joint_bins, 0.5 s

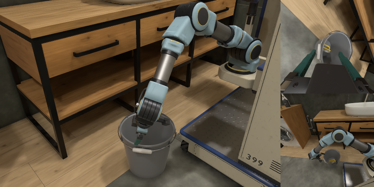R joints 13 57 17 86 -50 66 80, 715 -267 360, -22 -49 -84, -70 -52 49, 80. Torso joints 201. Camera 1230 298 1018, -58 -62 -52, -72 69 -1

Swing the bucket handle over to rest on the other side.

128 126 129 128 129 130 127 255 127
